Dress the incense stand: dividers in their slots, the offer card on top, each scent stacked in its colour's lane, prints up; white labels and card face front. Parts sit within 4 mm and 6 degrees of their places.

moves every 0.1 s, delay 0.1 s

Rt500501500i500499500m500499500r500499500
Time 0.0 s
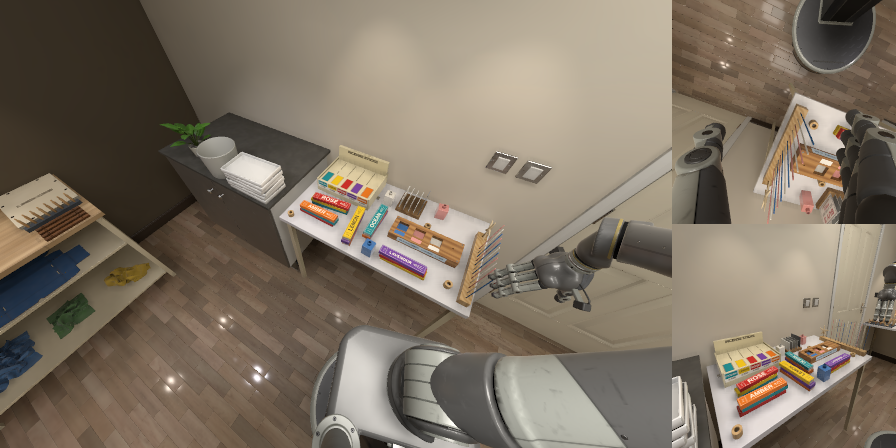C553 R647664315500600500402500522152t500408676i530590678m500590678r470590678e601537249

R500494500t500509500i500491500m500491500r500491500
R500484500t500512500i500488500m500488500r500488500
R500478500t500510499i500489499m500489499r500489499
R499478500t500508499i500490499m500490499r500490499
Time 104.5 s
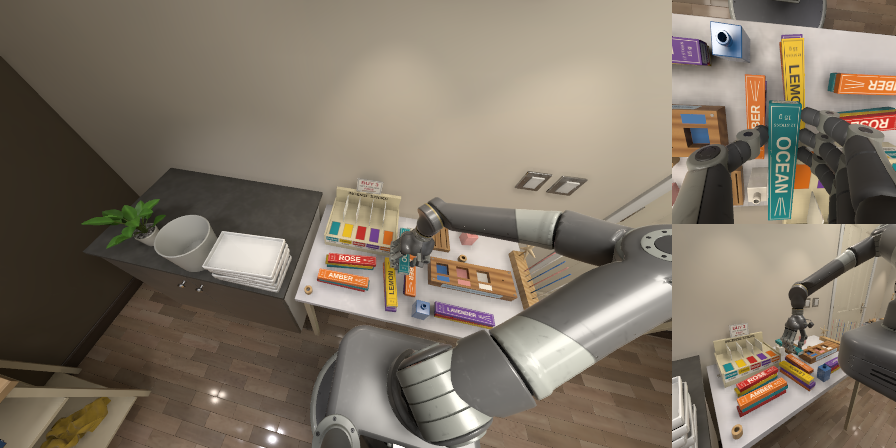C553 R564693360492600497403493521038t500469676i530530677m500529678r470530678e623575295

R452490537500500500500e475506545
R451496538e472511547
R450499538e469512545
R450500538e466513543
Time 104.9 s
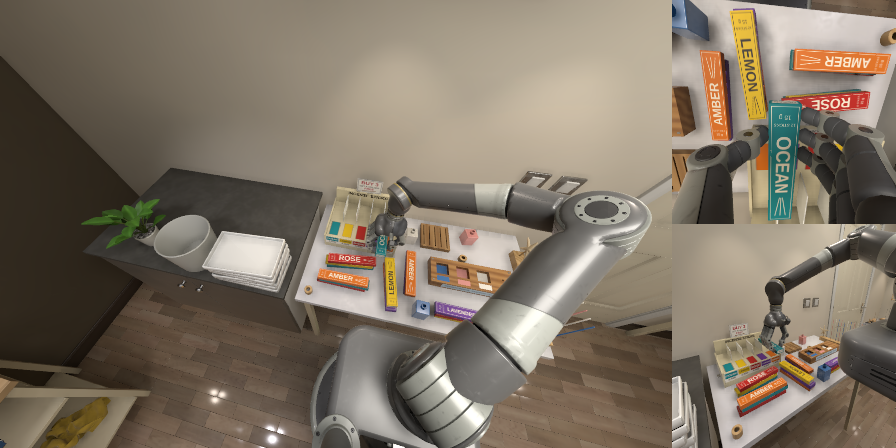C553 R542690376492600497403493521038t500469676i530530677m500529678r470530678e610578315

R451500538e464514540
R451500538e461513537
R451500538e458515535
R451500538e456516532
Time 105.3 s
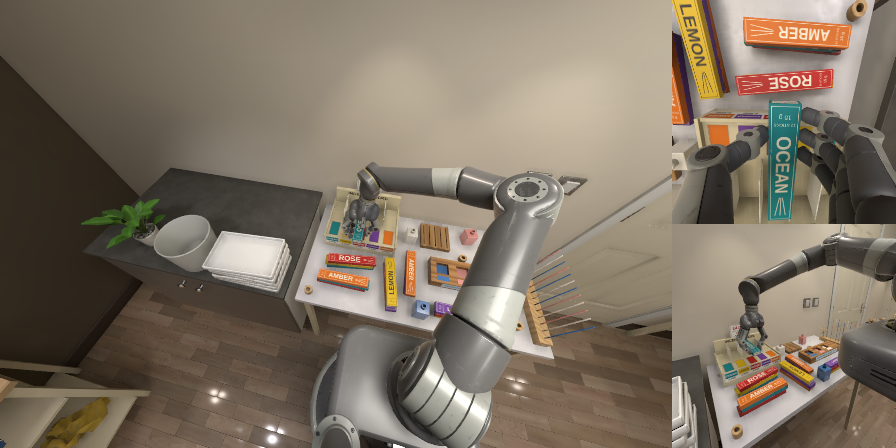C553 R522690391492600496403493521038t500469676i530530677m500529678r470530678e597583329

R453501536e456517528
R458501533501501500500
R470502526
R482503517
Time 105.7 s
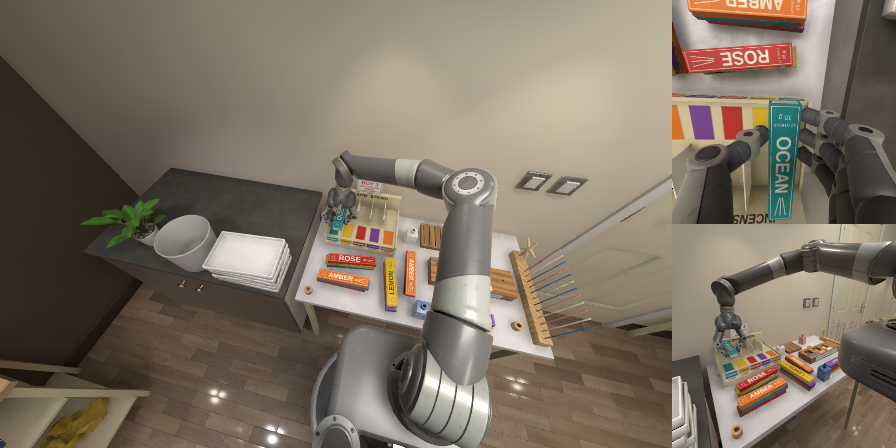C553 R502691407492600496403493522038t500469676i530530677m500529678r470530678e574592343

R493501509
R499500503
hold
hold
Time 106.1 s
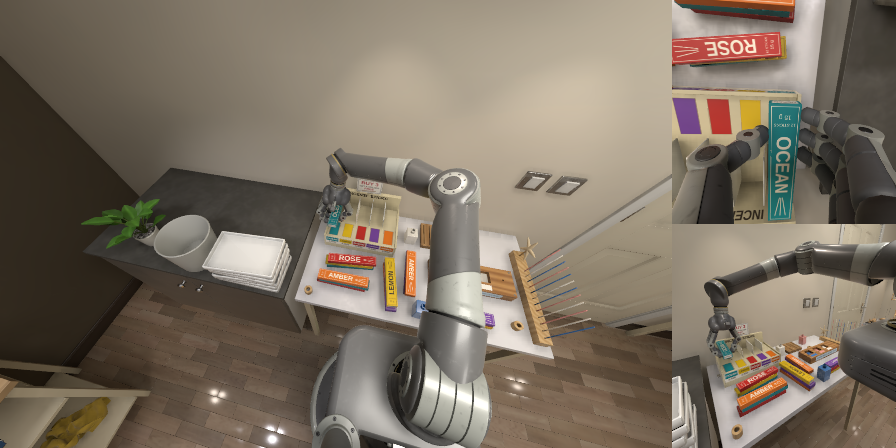C553 R499691410492600497403493522038t500469676i530530677m500529678r470530678e571593344

hold
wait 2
R500502501
R501505501
R502513503499500501500
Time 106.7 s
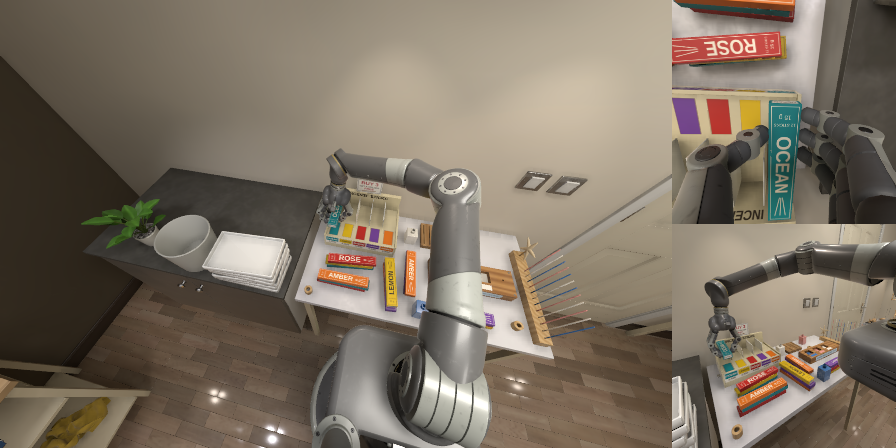C553 R499692410492600497403493522038t500469676i530530677m500529678r470530678e571593344

R504521506498500501500
R504526507
R502527505499500500500e496520505
R500522503e497518504
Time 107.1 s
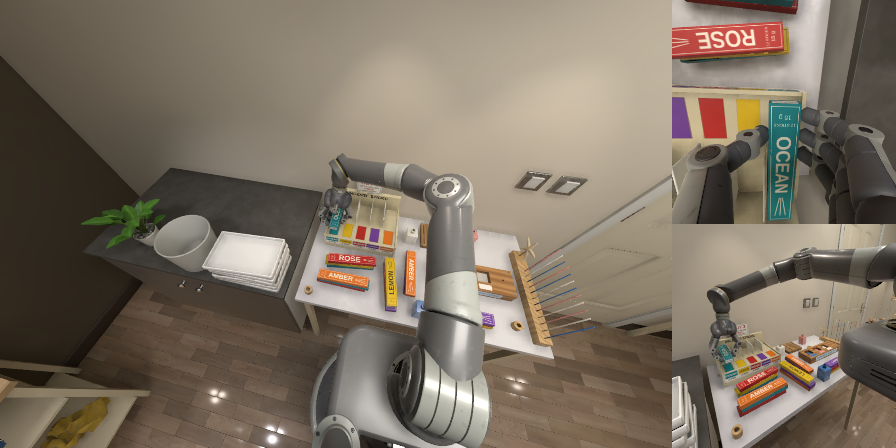C553 R501700412491599495403493522038t500469676i530530677m500529678r470530678e569599346

R499516501
R499510500
R499506500t500505499i500498500m500497500r500497499
R500503500t500502500i500499500m500499500r500499500
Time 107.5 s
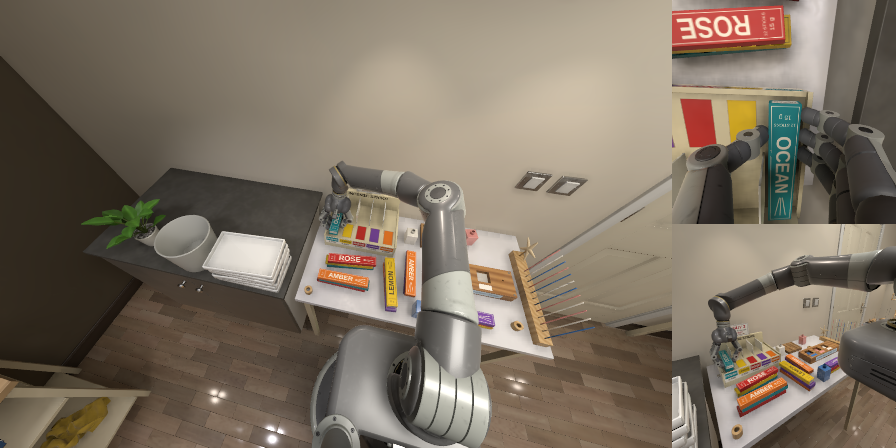C553 R500708413491599494403493522038t500469676i530530677m500529678r470530678e568605347

R500502500t500499500i500501500m500501500r500501500
Rt500498500i500502500m500502500r500502500
Ri500502500m500502500r500502500
hold
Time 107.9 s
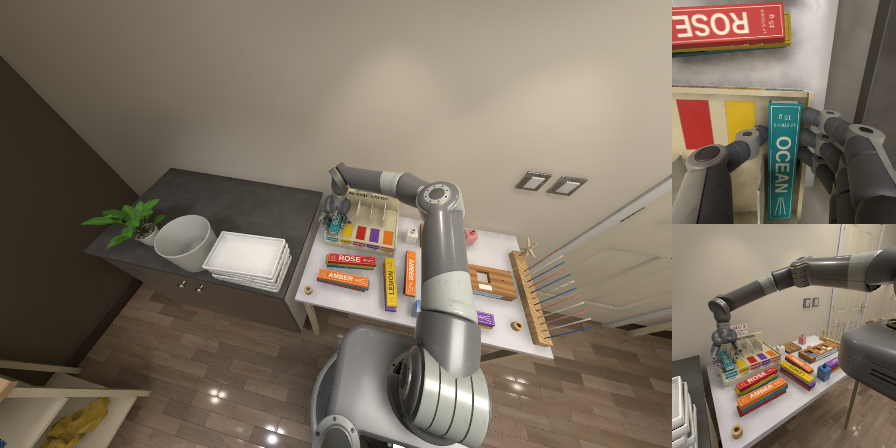C553 R500709413491599494403493522041t500467676i530531678m500531678r470531678e568605347

hold
Rt500499500
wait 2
R500499500
R500498500
R501494499
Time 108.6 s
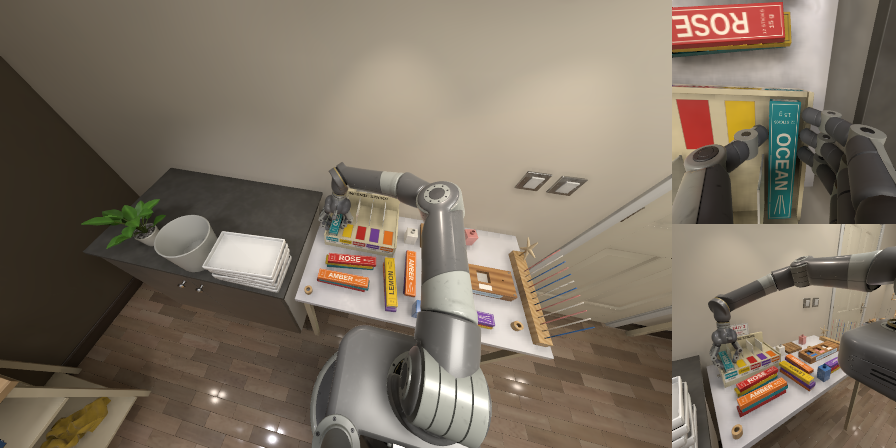C553 R500709413491599494403493522043t500466676i530532678m500532678r470532678e568605347

R503489496t500496500i500504500m500504500r500504500
R510485487500499500500
R518484476r500504500
R527490462500498500500t500498500i500502500m500502500e541481482
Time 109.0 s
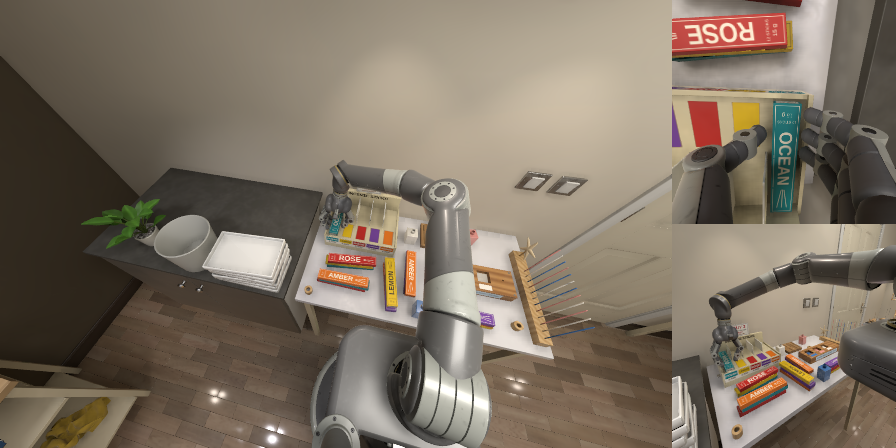C553 R503704409491599495403493522049t500463676i530535678m500535678r470535678e575598344

R534496452500497500500
R538499447500497500500
R540501446500498500500e546481469
R540502445499498500500e544484466
